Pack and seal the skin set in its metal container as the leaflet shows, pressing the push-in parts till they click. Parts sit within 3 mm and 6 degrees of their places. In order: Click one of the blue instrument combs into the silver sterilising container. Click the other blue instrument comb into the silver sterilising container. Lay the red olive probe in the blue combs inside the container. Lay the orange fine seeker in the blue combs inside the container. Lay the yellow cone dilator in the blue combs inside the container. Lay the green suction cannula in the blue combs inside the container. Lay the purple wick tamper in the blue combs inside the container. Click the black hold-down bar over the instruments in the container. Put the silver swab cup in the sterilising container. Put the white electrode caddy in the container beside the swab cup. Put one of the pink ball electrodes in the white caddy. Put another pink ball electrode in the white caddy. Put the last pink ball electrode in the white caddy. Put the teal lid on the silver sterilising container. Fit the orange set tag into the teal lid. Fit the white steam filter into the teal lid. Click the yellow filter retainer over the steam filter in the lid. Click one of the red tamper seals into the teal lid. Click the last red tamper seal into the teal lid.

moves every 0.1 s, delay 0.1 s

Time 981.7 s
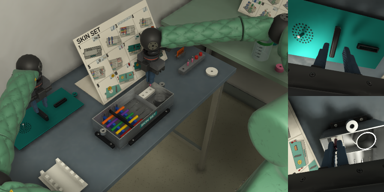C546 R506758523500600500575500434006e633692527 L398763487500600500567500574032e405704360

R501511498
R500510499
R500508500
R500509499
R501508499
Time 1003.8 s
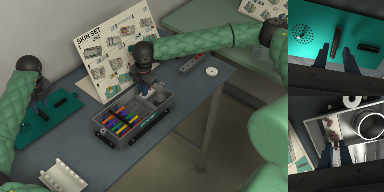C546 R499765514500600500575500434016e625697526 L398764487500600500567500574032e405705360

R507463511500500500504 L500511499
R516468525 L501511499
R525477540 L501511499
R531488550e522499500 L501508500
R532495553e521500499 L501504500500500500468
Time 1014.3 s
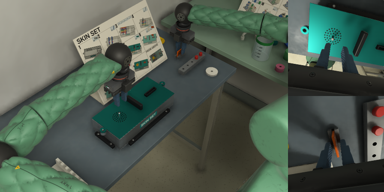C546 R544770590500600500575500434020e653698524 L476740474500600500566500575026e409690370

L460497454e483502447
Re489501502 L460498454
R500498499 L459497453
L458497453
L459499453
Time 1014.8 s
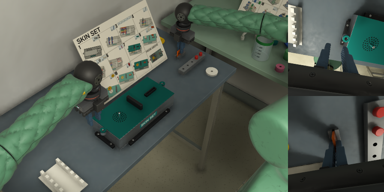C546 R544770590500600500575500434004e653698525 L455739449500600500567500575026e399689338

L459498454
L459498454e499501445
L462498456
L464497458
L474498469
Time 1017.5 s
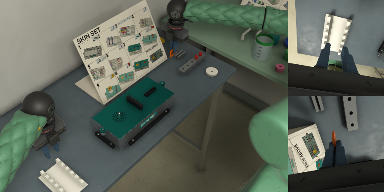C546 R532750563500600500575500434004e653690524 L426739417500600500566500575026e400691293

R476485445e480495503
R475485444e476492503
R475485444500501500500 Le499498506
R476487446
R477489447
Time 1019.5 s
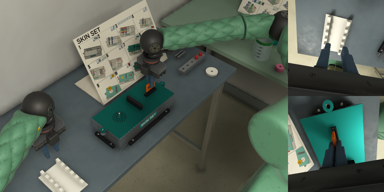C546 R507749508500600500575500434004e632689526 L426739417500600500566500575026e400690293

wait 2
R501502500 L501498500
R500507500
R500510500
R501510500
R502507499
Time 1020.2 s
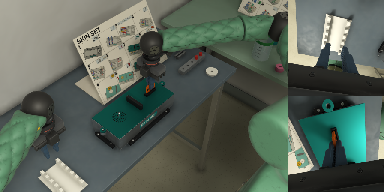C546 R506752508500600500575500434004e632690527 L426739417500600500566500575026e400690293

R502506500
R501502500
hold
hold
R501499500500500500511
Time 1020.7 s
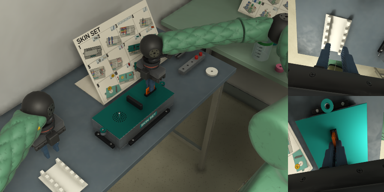C546 R506754508500600500575500434004e632692527 L426739417500600500566500575026e400690293

hold
hold
R502499499
Re495500500
hold
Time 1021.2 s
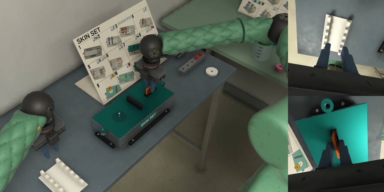C546 R506755508500600500575500434015e632692527 L426739417500600500566500575026e400690293

hold
hold
R501488500
R503476501
R511469506500499500500
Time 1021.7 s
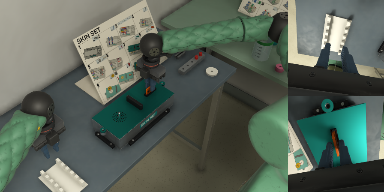C546 R506751508500600500575500434015e632691527 L426739417500600500566500575026e400690293

R521470513500497500540e517489499
R534480523500493500540e530494498
R545494531500490500540e540500496
R552505536500486500540
R552510536500483500530
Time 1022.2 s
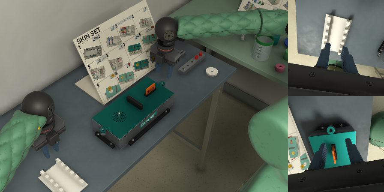C546 R522742519500600500582500443053e647686525 L426739417500600500566500575026e400690294

R552511537500481500500
R552512536500480500500e541507490
R552512535500481499500e539505488 Le499501506
R552511535500481499500e535504488
R552513535500481500500
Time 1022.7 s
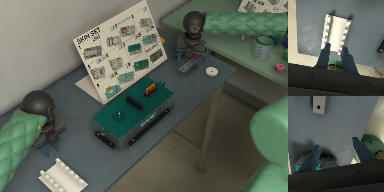C546 R550750539500600500597500475073e673689519 L426739417500600500566500575026e400689293

R549509535501482500500
R548516532500485500500
R540519527500488500500
R531523521500492500500e512506494
R521525514501496500500e503506498
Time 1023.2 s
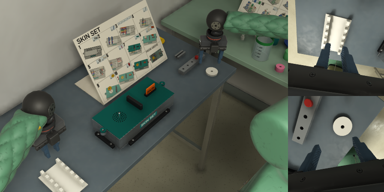C546 R574758557500600500600500504073e692694511 L427738417500600500566500575026e400690293

R512524508501498499500e498507501
R504519502e495505503
R501510499
hold
hold
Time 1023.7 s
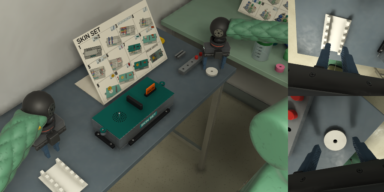C546 R579769560500600500600500506073e695696510 L426739417500600500566500575026e400691294

R500498499
hold
hold
R499498498
R498498498
hold
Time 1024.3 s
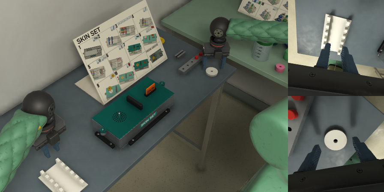C546 R579769560500600500600500506073e694696510 L426738417500600500566500575026e400691294

hold
hold
R500501499e493497504 Le499496506
R500505499
R500508499
R501510499
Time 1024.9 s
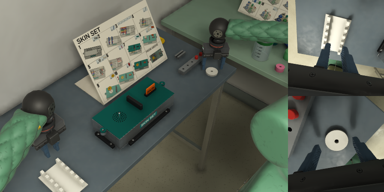C546 R578770560500600500600500506073e694695510 L426738417500600500566500575026e400689293

R500508499
R500507499
R501505498
R501503498
hold
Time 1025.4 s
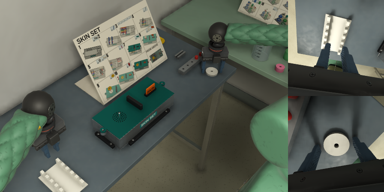C546 R579775560500600500600500506073e693697511 L426738417500600500566500575026e400689293

hold
R500499499500500500480
hold
hold
hold
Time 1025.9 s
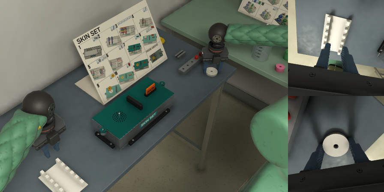C546 R578776560500600500600500506055e693697511 L426738417500600500566500575026e400689293

hold
R500498499500500500496
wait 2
R500488499
R500476499
R497464496
R493457493500499500500
R485456487500497500500e489488507
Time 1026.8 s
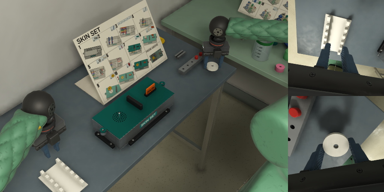C546 R578765559500600500600500506055e694695510 L427738417500600500566500575026e400689293

R477459480500495500500e482487509
R467468472500493500500e474491513
R460478466500491500500e469496515
R455485461500490500500e462496517
R453491459500489500500e459495517
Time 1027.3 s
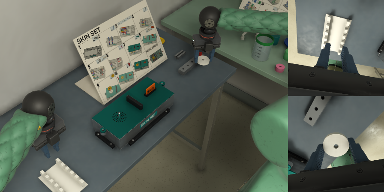C546 R561748546500600500598500519055e686689514 L426738417500600500566500575026e400689293

R453493460500488500500
R453493459499487500500
R453493459499488501500
R453494459500488501500e450496513
R454493460500488500500
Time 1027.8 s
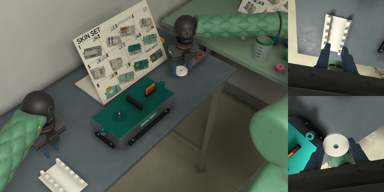C546 R536745524500600500592500540055e665688522 L426739417500600500566500575026e400689293

R453492459500487500500
R454493461500488500500
R454494460500488501500e442497505
R455494461500488501500e444497503
R455493461500488501500e441497500
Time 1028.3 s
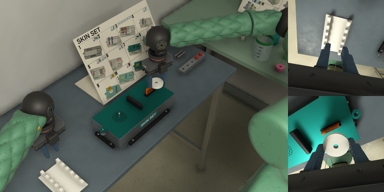C546 R510742502500600500580499560055e637685526 L426739417500600500566500575026e400690293

R455493461500489500500
R456495462500491500500
R458498463499493501500
R463503466499495501500e450505492
R471510474500497501500e459506492
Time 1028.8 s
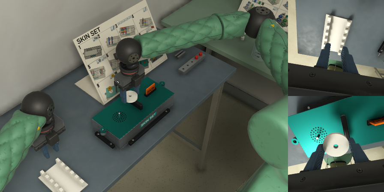C546 R485741481500600500568500573055e607684524 L426739417500600500566500575026e400689293

R478517480e467511493
R489521489500499500500e478515495
R496517496
R501510499
hold
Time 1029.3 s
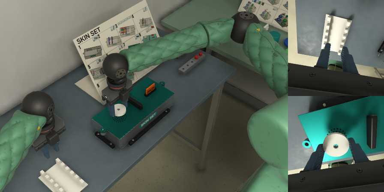C546 R476750474501600500566500575055e593687522 L426739417500600500566500575026e400689294

hold
hold
R501499500
hold
R502499501
R503499501
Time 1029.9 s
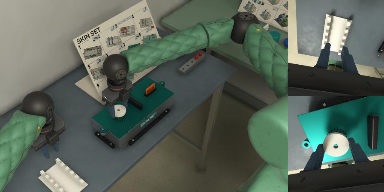C546 R476750474500600500566500575055e593688522 L426739417500600500566500575026e400689294

hold
hold
hold
R501502500
R502506500499500500500
R502509500
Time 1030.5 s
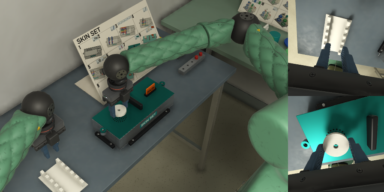C546 R477751474500600500566500575055e594688522 L426739417500600500566500575026e400689294

R501510500
R501511500
R502511499
R502508499
R501505500
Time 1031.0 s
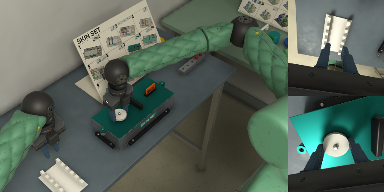C546 R477757474501600499566500575055e594692522 L426739417500600500566500575026e400689294

R501502500
R501501500500500500500
hold
hold
R501499500
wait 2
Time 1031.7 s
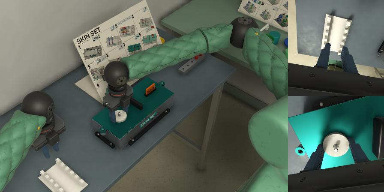C546 R477758474501600499566500575055e593693522 L426739417500600500566500575026e400689294

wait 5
R502498500500500500511
hold
hold
R501499499
hold
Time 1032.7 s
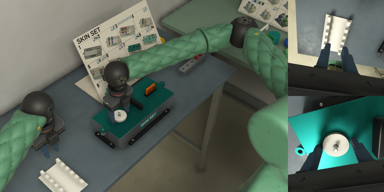C546 R477758474501600499566500575066e594693522 L426739417500600500566500575026e400689294

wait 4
R502498499
hold
hold
R501497500
R501489501
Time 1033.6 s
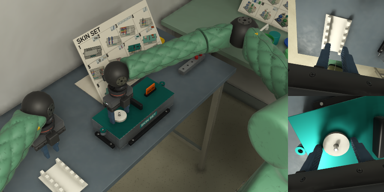C546 R477758474501600499566500575066e593693522 L426739417500600500566500575026e400689294

R503479502
R507468509
R512463518500500500476
R520470531e523489505
R527484542e531493506
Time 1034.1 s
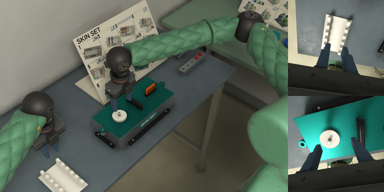C546 R480745480501600499566500575065e598687523 L426739417500600500566500575026e400689294

R532494551e536499506
R534500554e537504505
R534503554e536507504
R534503553e536508503
R534503552e533506501
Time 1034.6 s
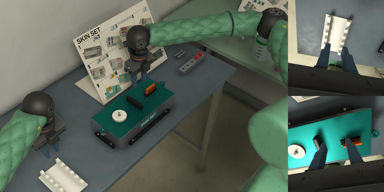C546 R497743508501600499566500575042e620686526 L426738417500600500566500575026e400690293

R534503553e530506500 Le498502505
R534502554e527507500
R534501554e526502499
R535506553
R533502553
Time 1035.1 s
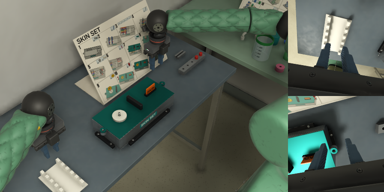C546 R515746537501600499566500575042e639687526 L426739417500600500566500575026e400689293

R533501553501500501500
R534503553e515502498
R534503553
R533502553
R530503553
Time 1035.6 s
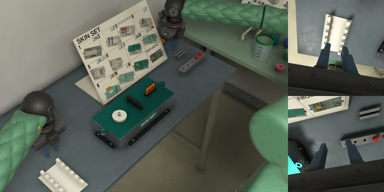C546 R532748567500600499566501575042e652689525 L426738417500600500566500575026e400689293

R526505554e493505501
R519507556e481502503
R510508555
R495510553
R480512547
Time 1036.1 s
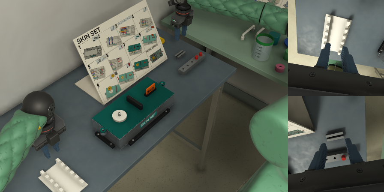C546 R542752597500600499566501575042e649691525 L426739417500600500566500575026e400689293

R468513539
R462514531e421511500
R461515525e419511495
R465516520e420513491
R475519512
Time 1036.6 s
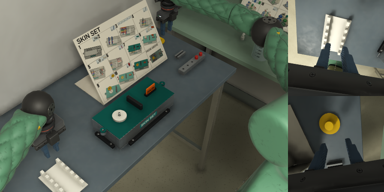C546 R525761617500600499566501575042e617695526 L426739417500600500567500575026e400689293

R486517505
R495511500
R499503499
hold
hold
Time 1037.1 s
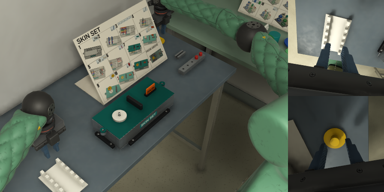C546 R519767620500600499566500575042e604699524 L426738417500600500566500575026e400689293

R499503497
R499509497
R500513498
R502513499
R502509499
